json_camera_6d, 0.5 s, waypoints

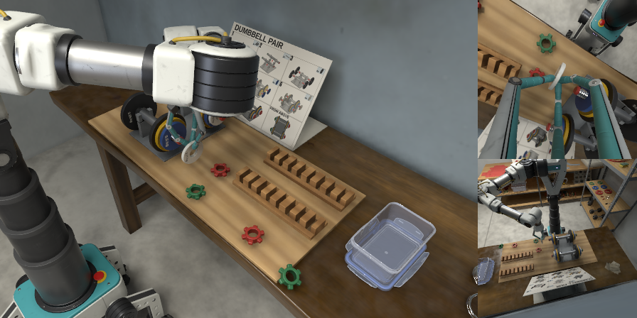R -132 -42 1061, 0 75 66, -70 -47 54, 4, tips 0 -12 199, 5 5 197, -4 5 197. Base. Camera 797, 0 -75 -66
{"arm": {"position": [-0.132, -0.042, 1.061], "rotation": [-0.714, 0.463, -0.525, -0.700, -0.470, 0.538], "gripper": 0.004, "thumb": [0.000, -0.012, 0.199], "index": [0.005, 0.005, 0.197], "middle": [-0.004, 0.005, 0.197]}, "base": [0.000, 0.000, 0.000]}

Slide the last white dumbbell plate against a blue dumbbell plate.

{"arm": {"position": [-0.146, -0.048, 1.064], "rotation": [-0.714, 0.462, -0.527, -0.700, -0.473, 0.534], "gripper": 0.000, "thumb": [0.000, 0.002, 0.194], "index": [-0.005, -0.004, 0.192], "middle": [0.006, -0.004, 0.192]}, "base": [0.000, 0.000, 0.001]}
